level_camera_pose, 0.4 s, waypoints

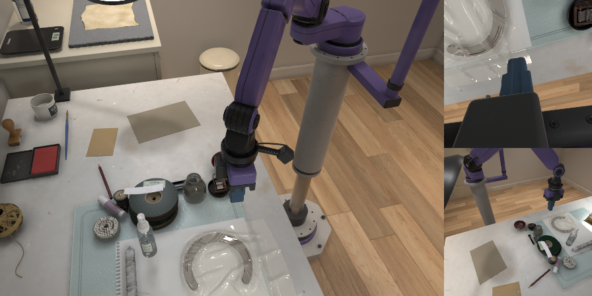R 38 597 461, 0 100 1, -15 -1 99, 0. Camera 1486, 1 70 71, 100 -1 0
R509649365500600501485499599000

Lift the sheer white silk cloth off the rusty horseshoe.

R507659351500600500488500599000
